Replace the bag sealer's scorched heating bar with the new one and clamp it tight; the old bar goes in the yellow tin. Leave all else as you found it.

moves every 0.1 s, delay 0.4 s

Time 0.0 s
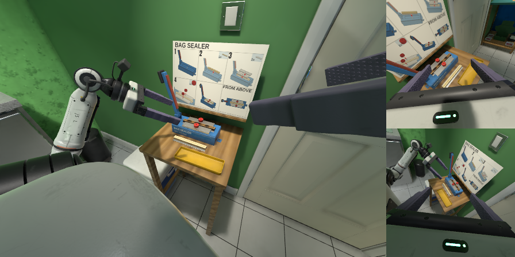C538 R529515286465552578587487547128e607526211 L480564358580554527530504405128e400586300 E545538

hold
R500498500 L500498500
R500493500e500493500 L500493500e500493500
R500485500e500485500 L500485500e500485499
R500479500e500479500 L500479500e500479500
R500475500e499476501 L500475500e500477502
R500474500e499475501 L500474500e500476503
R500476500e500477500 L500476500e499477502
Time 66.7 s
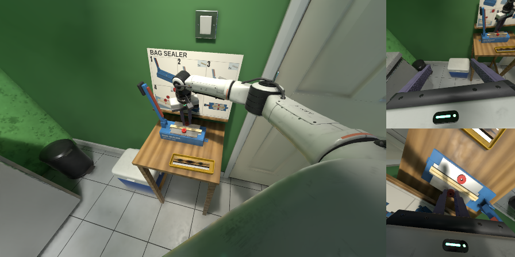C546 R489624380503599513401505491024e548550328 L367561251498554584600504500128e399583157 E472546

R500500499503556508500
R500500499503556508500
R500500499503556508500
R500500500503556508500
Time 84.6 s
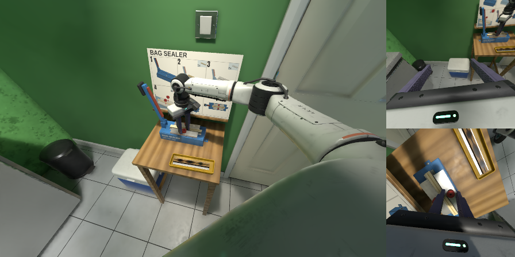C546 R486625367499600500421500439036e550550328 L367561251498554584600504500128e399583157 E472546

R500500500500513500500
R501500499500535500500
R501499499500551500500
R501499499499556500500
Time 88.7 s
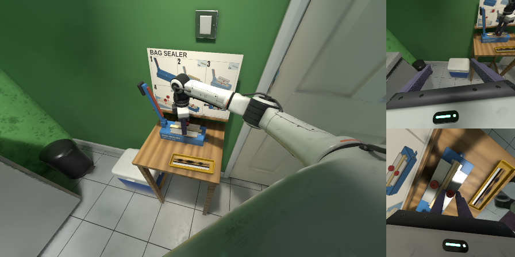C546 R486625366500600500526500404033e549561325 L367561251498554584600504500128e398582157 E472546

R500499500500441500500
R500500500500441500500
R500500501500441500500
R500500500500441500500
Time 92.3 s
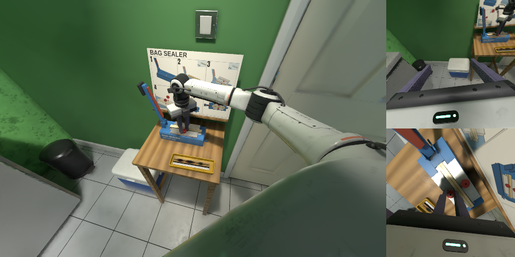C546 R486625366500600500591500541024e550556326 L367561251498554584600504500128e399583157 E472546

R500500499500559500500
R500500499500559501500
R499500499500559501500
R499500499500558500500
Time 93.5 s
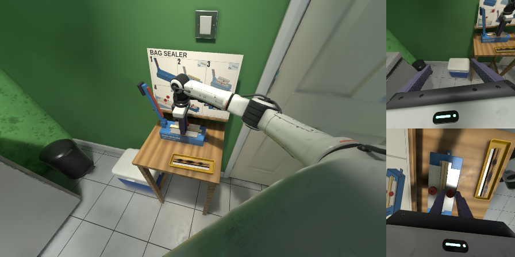C546 R486625366500600500479500402034e548562325 L367561251498554584600504500128e399582157 E472546

R500500501500451500500
R500500501500442500500
R500500500500442500500
R500500499500442500500
R500500500500441501500
R500500501500441501500
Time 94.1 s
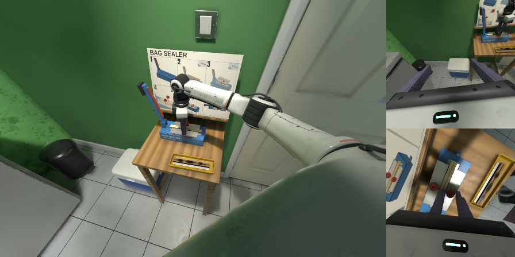C546 R486626366500600500515500401034e549561325 L367561251498554584600504500128e399583157 E472546

R501500501500442500500
R500500500500442500500
R500499500500442500500
R500500500500441500500
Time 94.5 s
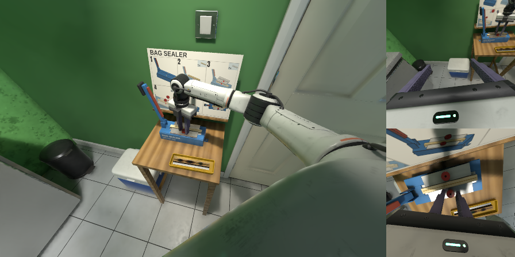C546 R486626366500600500586500450034e549558326 L367561251498554584600504500128e399583157 E472546

R500500500500441500500
R500500500500442500500
R500500500500442500500
R500500500500442500500
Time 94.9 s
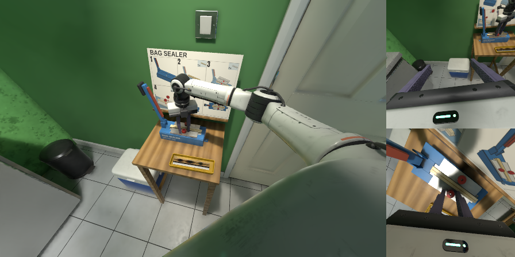C546 R486625366500600500594500535034e550556327 L367561251498554584600504500128e399583157 E472546

R500500500500442500500
R500500500500441500500
R500500500500441500500
R500500500500442500500
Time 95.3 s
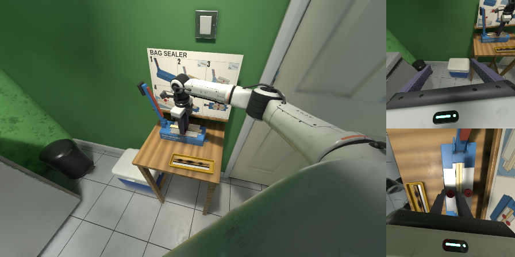C546 R486626366500600500531500595034e550554327 L367561251498554584600504500128e399583157 E472546

R500500500500442500500
R500500500500442500500
R500500500500442500500
R500500500500441500500
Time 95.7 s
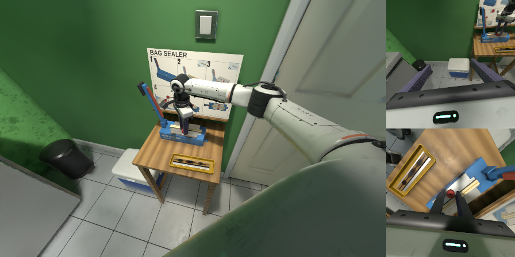C546 R486626366500600501446500584034e550553327 L367561251498554584600504500128e399583157 E472546

R500500500500445499466
R500500500500466499500
hold
hold
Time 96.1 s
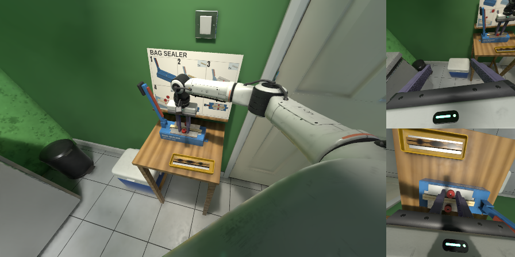C546 R486626366499600500401499511034e551551328 L367561251498554584600504500128e399583157 E472546

R500500500500500500500
hold
R500500500500504500500
R500500500500525500500
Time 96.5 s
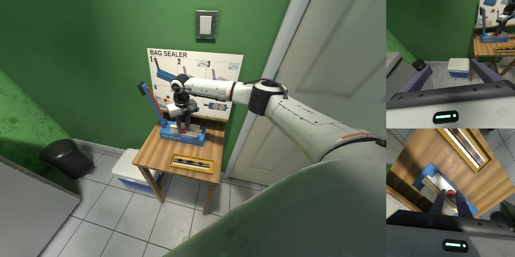C546 R486626366500600500409500460034e550551328 L367561251498554584600504500128e399583157 E472546

R500500500500547500500
R500500500500557500500
R500500500500559500500
R500500500500559500500e501507498
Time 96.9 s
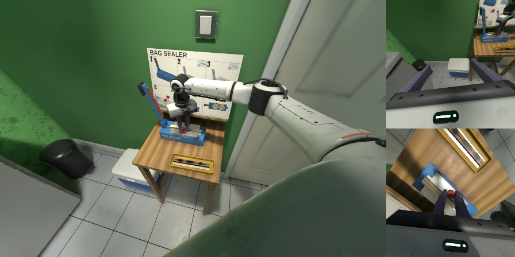C546 R486626366500600500408500462025e550551328 L367561251498554584600504500128e399583157 E472546

R500500500500559500500
R500500500500558500500
R501500500500558500500
R501500500500559500500
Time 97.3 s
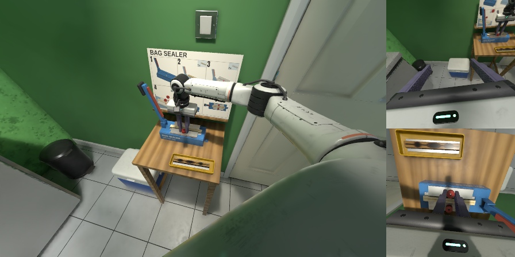C546 R486626366500600500408500539025e550552328 L367561251498554584600504500128e399583157 E472546

R501500500500559500500
R501500500500559500500
R501500500500559500500
R501500500500559500500
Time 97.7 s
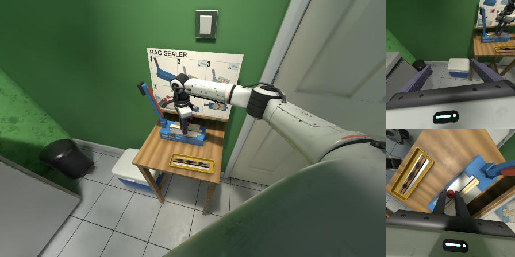C546 R486626366500600500472500596025e550554327 L367561251498554584600504500128e398582157 E472546

R500500500500559500500
R500500500500559500500
R500500500500559500500
R501500500500559500500
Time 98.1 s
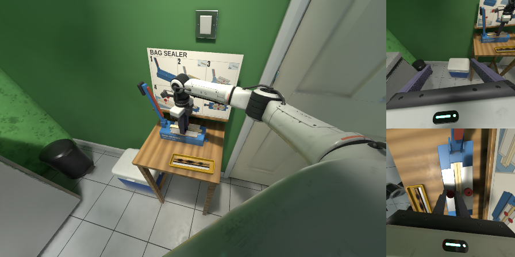C546 R486626366500600500558500581025e550555327 L367561251498554584600504500128e399582157 E472546

R500500500500558500500
R500500500500558500500
R500500500500559500500
R500500500500559500500
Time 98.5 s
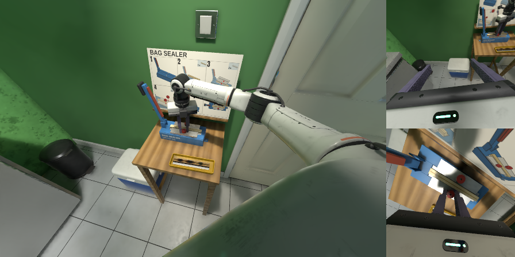C546 R486626366500600500600500505025e550557326 L367561251498554584600504500128e398582157 E472546

R500500500500555500500
R500500500500535500500
hold
hold
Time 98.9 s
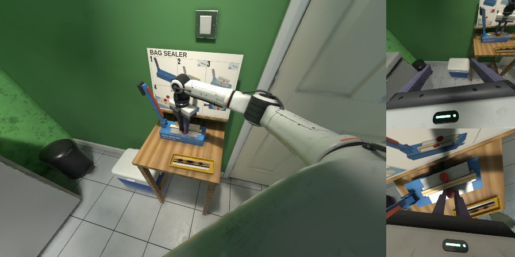C546 R486626366500600500567500426025e549559326 L367561251498554584600504500128e398582157 E472546

hold
R500500500500501500515
hold
hold
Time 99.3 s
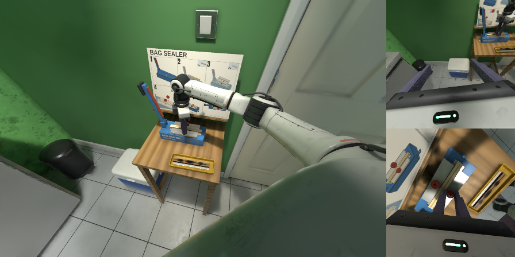C546 R486626366500600500522500402025e549561325 L367561251498554584600504500128e398582157 E472546

hold
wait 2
R500492499500499500540
R501477498500497500500
R503468493503486501500
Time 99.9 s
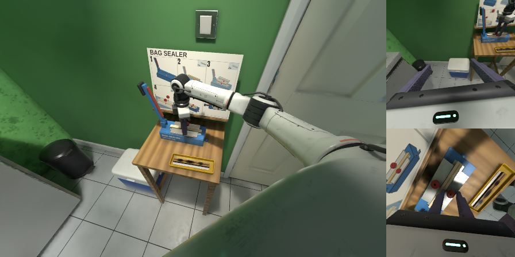C546 R486626366500600500521500402040e549561325 L367561251498554584600504500128e398582157 E472546

R507469483506468503500
R511475477508456502500
R512480475510453501500
R511483474510453500500
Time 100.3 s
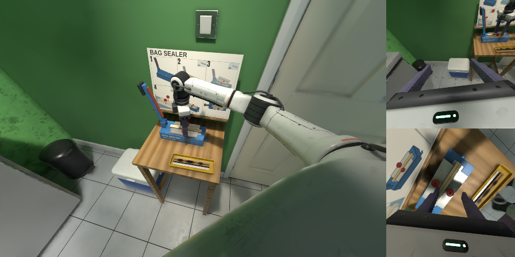C546 R486621366500600500523500403080e550559326 L367561251498554584600504500128e399582157 E472546

R511484474511453498500
R511485475512453496500
R510485475513454495500
R509486477512458495500
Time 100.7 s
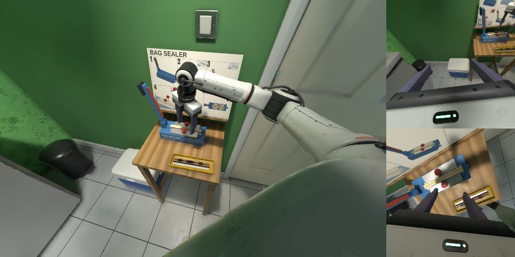C546 R490609357493599512572513432080e565556326 L367561251498554584600504500128e398582157 E472546

R509487480511464494500
R506491486508474495500
R503496493504488498500
hold
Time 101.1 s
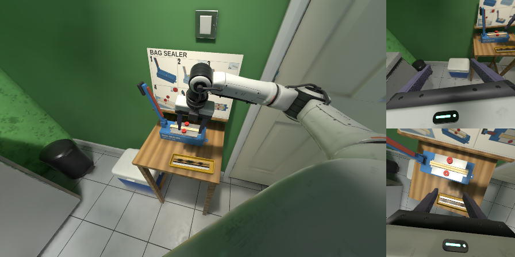C546 R495602346486596523599515499080e578552324 L367561251498554584600504500128e398582157 E472546

hold
hold
hold
hold
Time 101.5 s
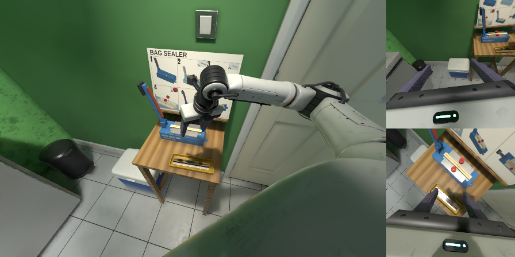C546 R498598340481594530592506539080e584550322 L367561251498554584600504500128e398582157 E472546

hold
hold
hold
hold
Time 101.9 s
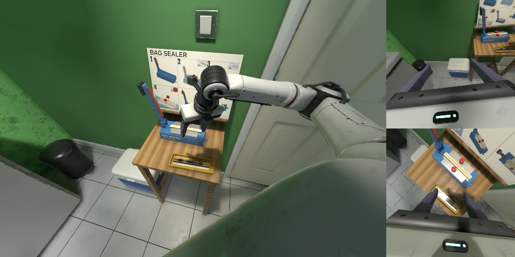C546 R498598340481594529592507538080e584550322 L367561251498554584600504500128e398582157 E472546

hold
hold
hold
hold
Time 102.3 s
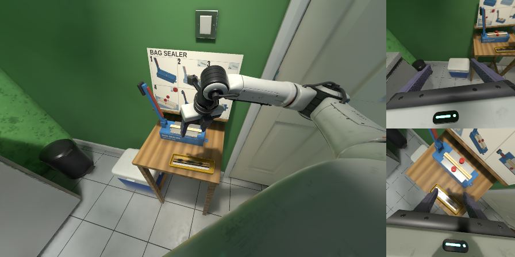C546 R498598340481594529592507538080e584550322 L367561251498554584600504500128e398582157 E472546

hold
hold
hold
hold
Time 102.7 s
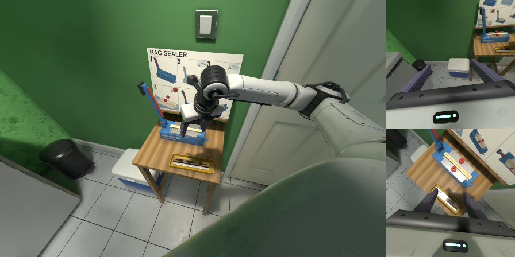C546 R498598340481594529592507538080e584550322 L367561251498554584600504500128e398582157 E472546

done
